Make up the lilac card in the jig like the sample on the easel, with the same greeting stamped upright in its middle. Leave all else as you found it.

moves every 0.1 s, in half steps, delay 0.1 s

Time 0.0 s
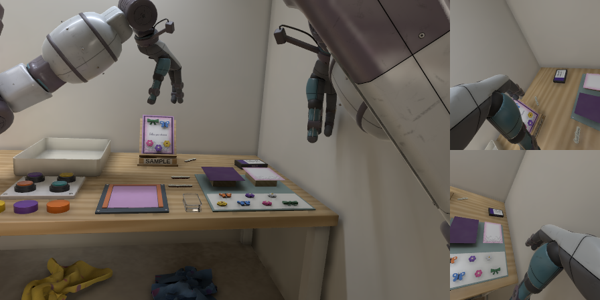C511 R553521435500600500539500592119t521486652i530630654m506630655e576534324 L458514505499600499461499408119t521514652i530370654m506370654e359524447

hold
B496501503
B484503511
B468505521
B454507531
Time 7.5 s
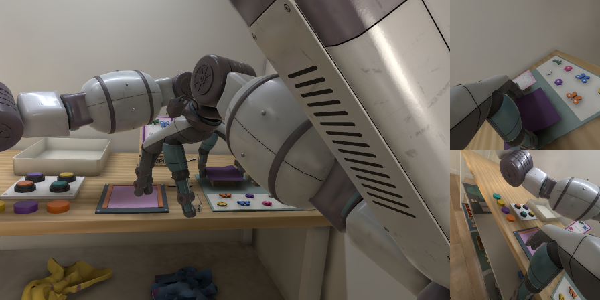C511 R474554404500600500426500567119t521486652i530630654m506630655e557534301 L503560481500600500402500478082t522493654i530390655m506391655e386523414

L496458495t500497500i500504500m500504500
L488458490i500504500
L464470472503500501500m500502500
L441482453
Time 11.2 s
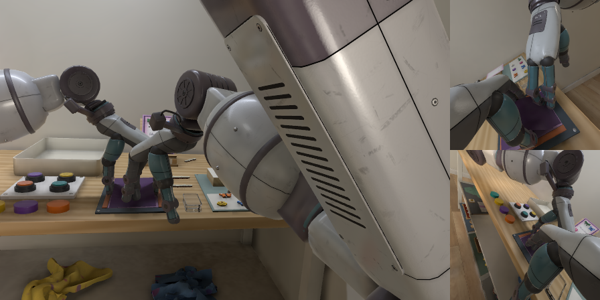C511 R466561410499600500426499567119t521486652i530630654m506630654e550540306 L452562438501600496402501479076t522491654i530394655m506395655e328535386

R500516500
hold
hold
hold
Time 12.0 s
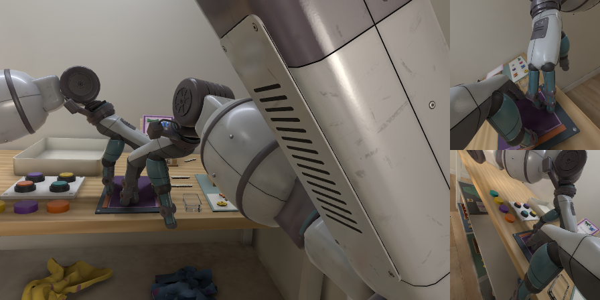C511 R466563410498600502426498567119t521486652i530630654m506631654e549541305 L452562438501600496402500479074t522490654i530395655m506395655e328535386

hold
Rm501498502
Lt500501500m500499500
Li500499500
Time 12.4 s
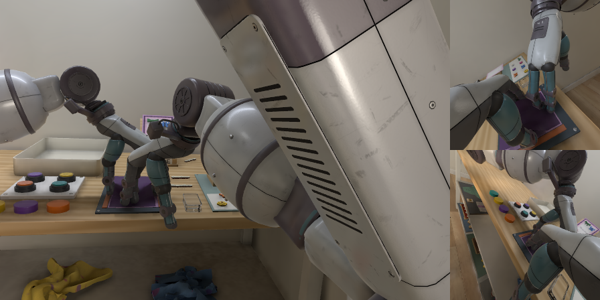C511 R466563410498600502426497567119t521486652i530630654m506631655e549541305 L452562438501600496402501479074t522490654i530395655m506395655e328535386

Rm501498501 Lt500502500i500498500m500498500
Lt500503500i500497500m500498500
Lt499507500i500494500m500494500
Rm500497500 Lt499512500i500490500m500491500
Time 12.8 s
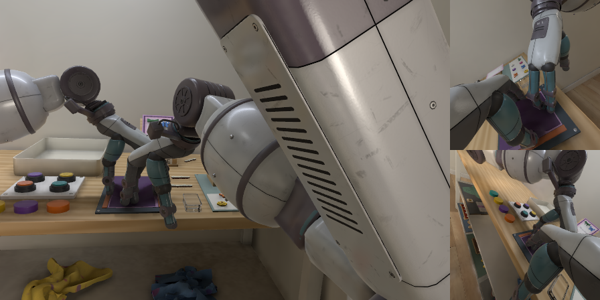C511 R466563410498600502426497567119t521486652i530630654m506631655e549541305 L452562438502600496402501479078t523491654i530392655m506393655e329535386

Lt499515499i500486499m500489500
Lt500516498i500484498m500489500
Lt500506499i500492499m500491499
Lt500500501i500499500
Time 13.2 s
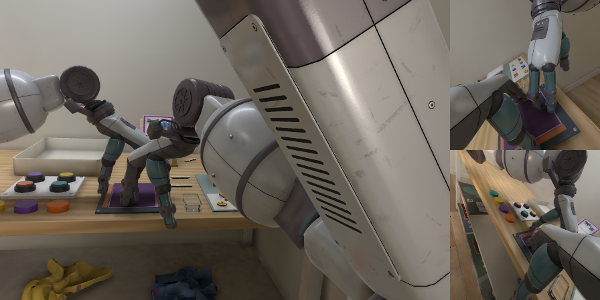C511 R465563410498600502426497567119t521486652i530630654m506631654e549541305 L452562438501600496402501479113t521510653i530374654m506379655e328535386

Rm501497501 Li500503501m500498500
R502508499
hold
Lt500499500i500501500
Rm500496501
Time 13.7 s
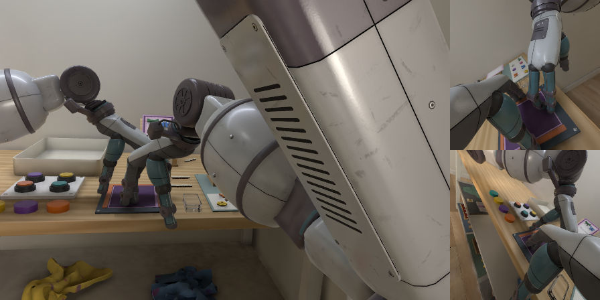C511 R466563410498600502426497567119t521486652i530630654m506631654e549541305 L452562438501600496402501479111t521508654i530376655m506376654e328535386

hold
Lt500503499i500497500m500498500
hold
Lt500502500
hold
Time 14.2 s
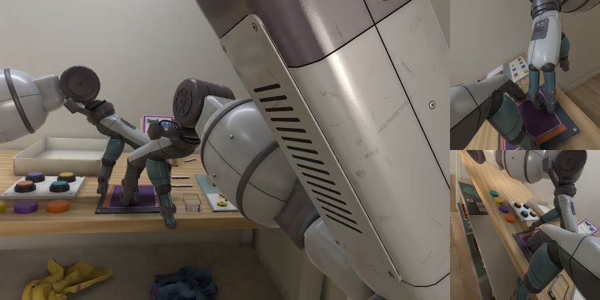C511 R465563410498600502426497567119t521486652i530630654m506631654e549541305 L452562438501600496402501479115t521510653i530374654m506375654e328535386

Rm500496502
hold
hold
R494510519494504496500 L504476505t500496500i500504500m500503500
R489510540494506496500 L512454515t500495500i500506500m500505500
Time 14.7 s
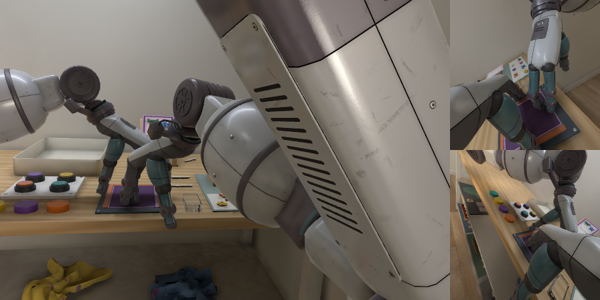C511 R465563410498600502426497567119t521486652i530630654m506631655e549541305 L452562438501600496402501479115t521510653i530374654m506374654e328535386

R486510554494510496500 L537448544t500495500m500505500
R487510558495510498500m499501500 L563462573501500502500t500498500i500501500m500501500
R485510559495512498500m498503500 L580466592503500501500t500496501i500502501m500502500
R488510560497512497500m498505500 L584468597504500501500t500499500i500502500
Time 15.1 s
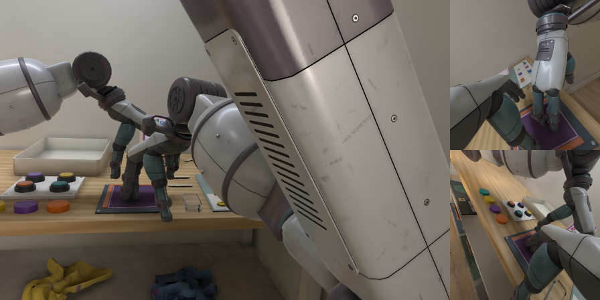C511 R462563419498600502429497571119t521486652i530630654m507625655e544544313 L459553445501600496402500479104t522504653i530380655m506379654e337533395

R485510559497512497500m498505500e457518552 L587470594t500499500i500501500m500501500
R484508557497510497500m498505500 L593474587504498501500t500496500i500502500m500501500
R485504552497510497500 L601480580t500500499i500500499m500501500
R489496546497510497500m499504500 L609488573t500499500i500501500
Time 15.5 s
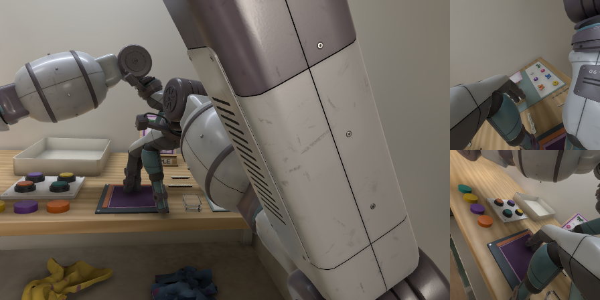C511 R459563430498600502435497576119t521486652i530630654m506629655e537547322 L477547464500600498402500479100t522501654i530382655m506380654e358527409

R503468514 L617496560t500502500i500499500m500501500
R517442477497500499500m500501500 L622502549504500501500
R536448429499490498500m501499500 L626506537
R550474397500484500500m501498500 L628510530504500499500
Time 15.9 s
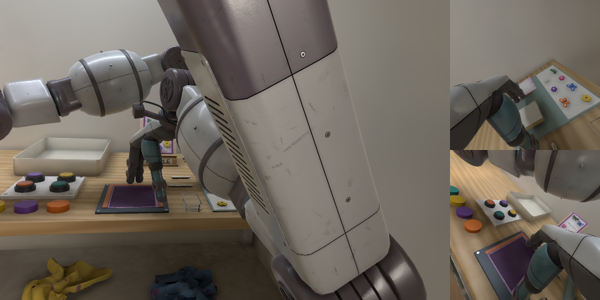C511 R460557434500600500438499578119t521486652i530630654m505632655e535546328 L500546477499600498402499479100t522502653i530382655m506381654e381520417

R558496383498482501500 L626516525
R555502387498482501500e573462391 L620514525e604446511
R542504410498486501500e556464409 L597512520e576440517
R529502434498490501500e542470434 L566508517e549446518
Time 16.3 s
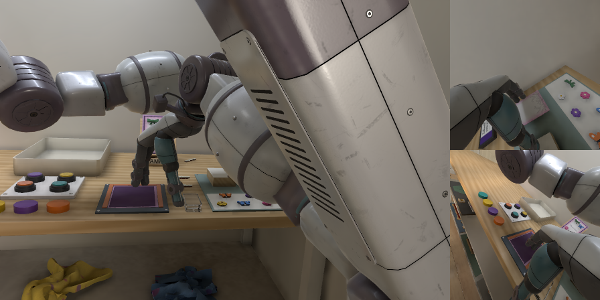C511 R470554413500600501429499571119t521486652i530630654m506631655e550540310 L525548482499600499402499479100t522502654i530382655m506382654e406510420

R515500465498494501500 L533506509e519468512
R505502485 L512504504e501484508
Le493496505
hold
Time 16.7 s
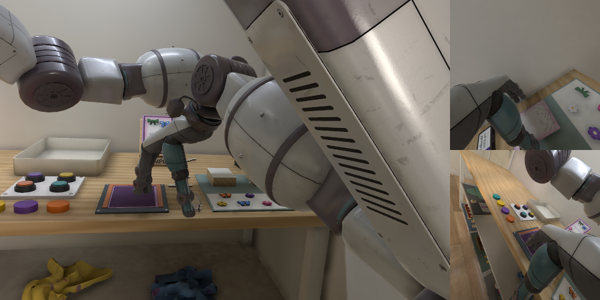C511 R474554404499600500426499567119t521486652i530630654m506630655e556536300 L534549485499600500402499479100t522502654i530382655m506382654e412501423

hold
hold
hold
L497526503e492494507
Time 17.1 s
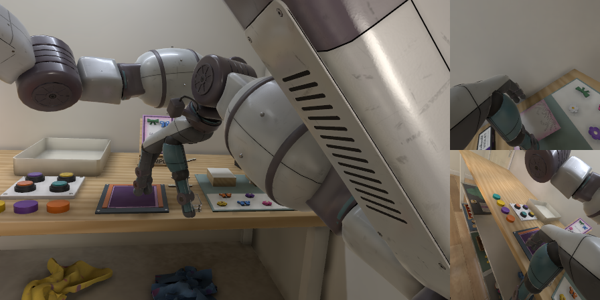C511 R474554404499600500426500567119t521486652i530630654m506630655e556535300 L534549485500600500402500479100t522502654i530382655m506382654e412501423

L493550505e485488512
L493560505e487488511
L497546503e492488507
L498528501e498494505
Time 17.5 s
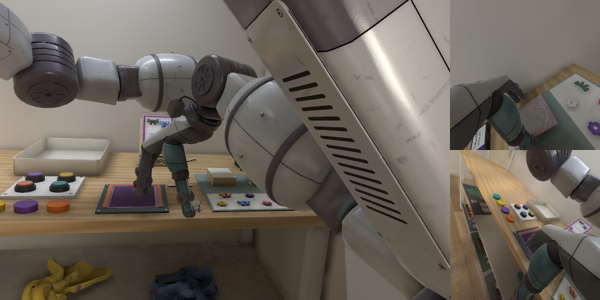C511 R474554404499600500426500567119t521486652i530630654m506630655e556535300 L533558485500600500402500479100t522502654i530382655m506382654e410499425

hold
hold
hold
hold
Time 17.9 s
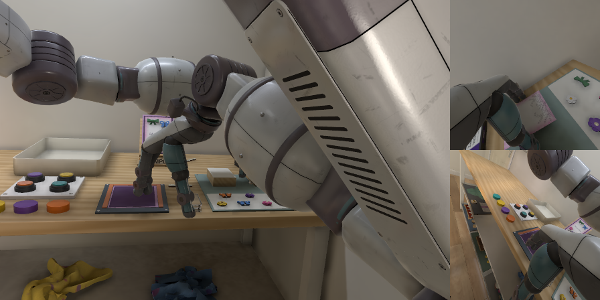C511 R474554404499600500426500567119t521486652i530630654m506630655e556536300 L533560485500600500402500479100t522502654i530382655m506382654e410499425

Lt500498500i500503500m500504500
Lt500494500i500506500m500507500
Lt500491500i500509500m500510500
Lt500491500i500504500m500505500
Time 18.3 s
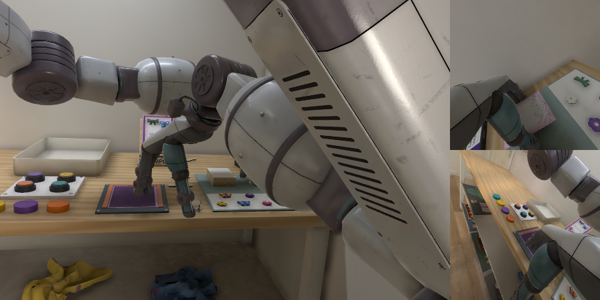C511 R474554404499600500426500567119t521486652i530630654m506630655e556535300 L533560485500600500402500479091t522498654i530386655m506387654e410499425

Lt500497500i500504500m499500500
Lt499500500i500501500m500501500
Lt500498500i500503500m500502500
Lt500497500i500502500
Lt500496500i500503500m500503500
L500500500
L500490500t500496500m500503500
L500472500
L483458489
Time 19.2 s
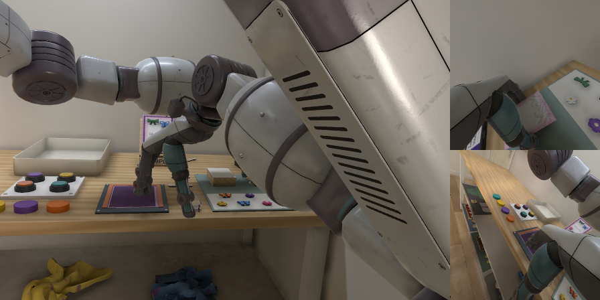C511 R474554404499600500426500567119t521486652i530630654m506630655e556536300 L533559485500600500402500479085t521495653i530390655m506390655e410499425

L454460472503500501500
L422472456505500502500
L400480443507500502500
L389486434507500502500e358526502
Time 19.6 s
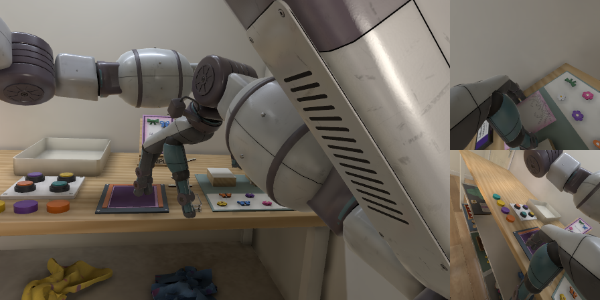C511 R474554404499600500426499567119t521486652i530630654m506630655e556535300 L523552479499600503402500478085t521495653i530390655m506390655e397500428

L386490431507500502500e360520495
L387492430505500502500e368516488
L387500430505500502500
L386506431506502504500
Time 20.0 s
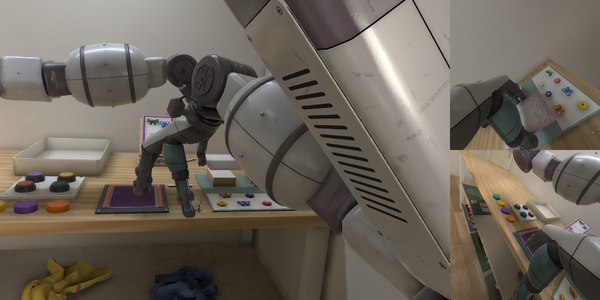C511 R474554404499600500426499567119t521486652i530630654m506630655e556535300 L500549466499600509402501478085t521495653i530390655m506390655e369505427

L386512431506502504500
L386516431506500504500
L387522430506500504500
L389524434506500504500e385500452
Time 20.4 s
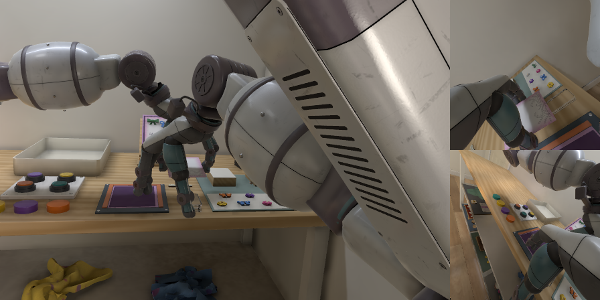C511 R474554404499600500426499567119t521486652i530630654m506630655e556535300 L477552452497599515402501478085t521495653i530390655m506390655e344509420

L393526434505500502500e389496451
L405524443505500502500
L428520454503500503500
L454508474503500503500
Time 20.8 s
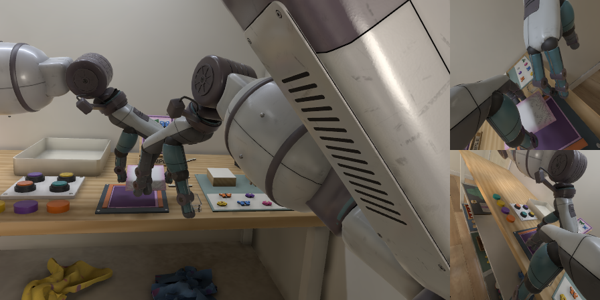C511 R474554404499600500426500567119t521486652i530630654m506630655e556536300 L457556440496598520402501478085t521495653i530390655m506390655e322509410

L481506488
hold
hold
hold
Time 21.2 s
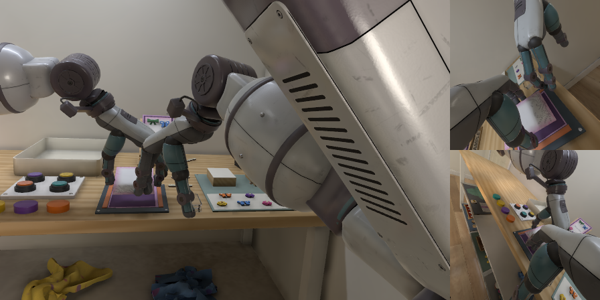C511 R474554404499600500426500567119t521486652i530630654m506630655e556536300 L453557438495598521402500478085t521495653i530390655m506390655e316508407

R480512509 L499514496504502501500
R464524519 L499526492509502501500
R468522518 L499528492
R484508510 L499516498504500501500
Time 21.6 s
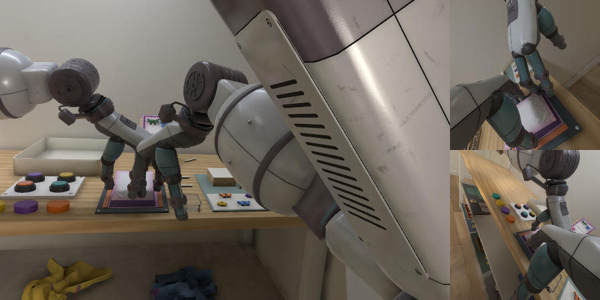C511 R470557406499600500426500567119t521486652i530630654m506630655e553538303 L453560437495597524402500479085t521495653i530390655m506390655e316510405

L500508500
hold
hold
hold
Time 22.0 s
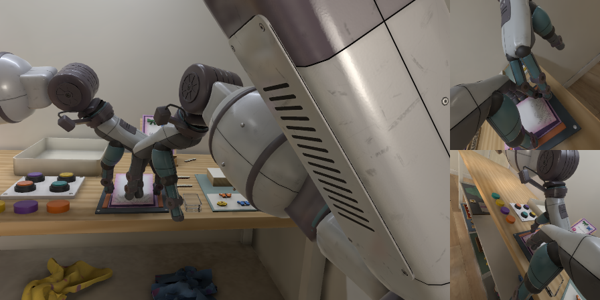C511 R469558407499600500426500567119t521486652i530630654m506630655e551539304 L453562437495597525402500479085t521495653i530390655m506390655e316511404

hold
hold
hold
R491502512 L501502502
R483506523
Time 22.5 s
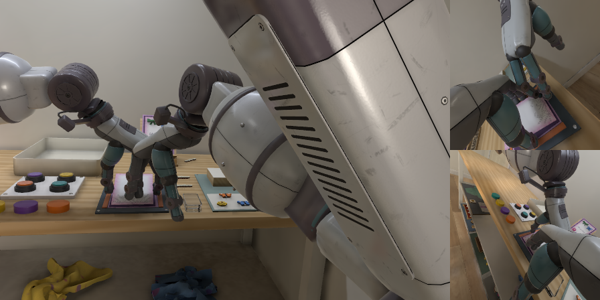C511 R469558407499600500426500567119t521486652i530630654m506630655e551539304 L453562437495597525402500479085t521495653i530390655m506390655e316511404

R481514524
R487518517
R494520506
R499516503
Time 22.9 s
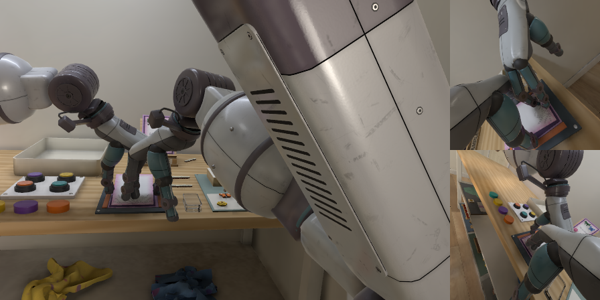C511 R466560411499600500426500567119t521486652i530630654m506630655e548541308 L453562437495597525402500479085t521495653i530390655m506390655e316511405

R501514497 L500498500
L500498500
hold
hold
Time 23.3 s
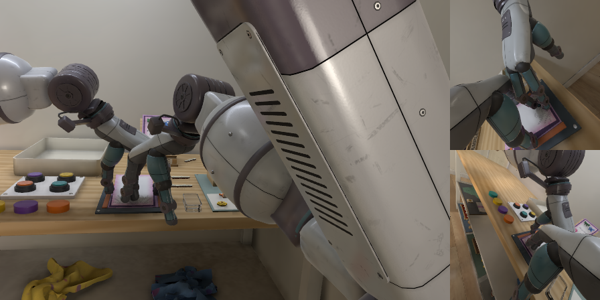C511 R466561411498600502426498567119t521486652i530630654m506631654e548542306 L453562437495597525402500479085t521495653i530390655m506390655e316511404

hold
hold
hold
R500508500m499500501 Lt500498500i500501500m500501500
Lt500499500i500499500m500501500
